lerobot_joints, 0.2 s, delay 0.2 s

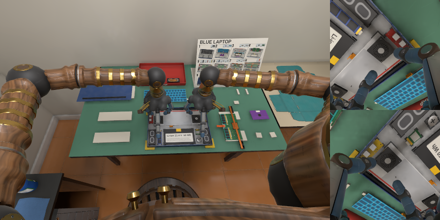R joints 65 77 -112 125 66 -81 -17, 510 -272 76, 0 -1 -100, 15 99 -1, 54, tips 0 -37 179, 146 0 158, 0 37 179, -146 0 158. L joints 20 77 -106 107 72 -79 -8, 544 -53 74, 0 0 -100, 15 99 0, 54, tips 0 37 179, 146 0 157, 0 -37 178, -146 0 157. Torso joints 386. Base. Head -10 58. Camera 106 -14 816, 52 -9 -85, -17 -98 0
{"right_j1.pos": 65.4, "right_j2.pos": 76.5, "right_j3.pos": -111.8, "right_j4.pos": 125.1, "right_j5.pos": 65.7, "right_j6.pos": -81.1, "right_j7.pos": -17.2, "right_grip.pos": 28, "right_thumb_x.pos": 0.0, "right_thumb_y.pos": -37.1, "right_thumb_z.pos": 179.4, "right_index_x.pos": 145.9, "right_index_y.pos": 0.1, "right_index_z.pos": 157.6, "right_middle_x.pos": 0.2, "right_middle_y.pos": 36.9, "right_middle_z.pos": 179.1, "right_ring_x.pos": -145.9, "right_ring_y.pos": 0.2, "right_ring_z.pos": 157.6, "left_j1.pos": 20.0, "left_j2.pos": 76.7, "left_j3.pos": -105.8, "left_j4.pos": 106.8, "left_j5.pos": 71.8, "left_j6.pos": -79.1, "left_j7.pos": -8.0, "left_grip.pos": 28, "left_thumb_x.pos": 0.0, "left_thumb_y.pos": 36.7, "left_thumb_z.pos": 178.6, "left_index_x.pos": 146.1, "left_index_y.pos": 0.0, "left_index_z.pos": 157.3, "left_middle_x.pos": 0.1, "left_middle_y.pos": -37.3, "left_middle_z.pos": 178.5, "left_ring_x.pos": -146.1, "left_ring_y.pos": 0.0, "left_ring_z.pos": 157.4, "t1.pos": 386.0, "forward.pos": 0.0, "left.pos": 0.0, "turn_left.pos": 0.0, "pan.pos": -10.0, "tilt.pos": 58.1}

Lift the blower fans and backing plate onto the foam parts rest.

{"right_j1.pos": 65.5, "right_j2.pos": 76.3, "right_j3.pos": -112.1, "right_j4.pos": 124.9, "right_j5.pos": 65.3, "right_j6.pos": -80.7, "right_j7.pos": -17.4, "right_grip.pos": 28, "right_thumb_x.pos": 0.0, "right_thumb_y.pos": -37.2, "right_thumb_z.pos": 179.4, "right_index_x.pos": 145.8, "right_index_y.pos": 0.1, "right_index_z.pos": 157.7, "right_middle_x.pos": 0.2, "right_middle_y.pos": 37.0, "right_middle_z.pos": 179.0, "right_ring_x.pos": -146.1, "right_ring_y.pos": 0.2, "right_ring_z.pos": 157.5, "left_j1.pos": 19.9, "left_j2.pos": 76.5, "left_j3.pos": -105.9, "left_j4.pos": 106.6, "left_j5.pos": 71.7, "left_j6.pos": -79.0, "left_j7.pos": -8.0, "left_grip.pos": 28, "left_thumb_x.pos": 0.0, "left_thumb_y.pos": 36.8, "left_thumb_z.pos": 178.6, "left_index_x.pos": 145.6, "left_index_y.pos": 0.0, "left_index_z.pos": 157.9, "left_middle_x.pos": 0.2, "left_middle_y.pos": -37.6, "left_middle_z.pos": 178.6, "left_ring_x.pos": -145.7, "left_ring_y.pos": 0.0, "left_ring_z.pos": 157.8, "t1.pos": 385.9, "forward.pos": 0.0, "left.pos": 0.0, "turn_left.pos": 0.0, "pan.pos": -10.0, "tilt.pos": 58.1}
